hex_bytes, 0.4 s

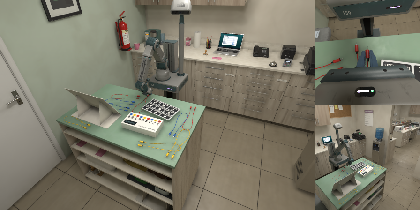R -128 933 1491, 27 77 58, 89 3 -45, 12. Base. Camera 996, -3 58 81, 100 6 0

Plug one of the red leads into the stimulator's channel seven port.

5AB8F143188534E96EFF6800800800
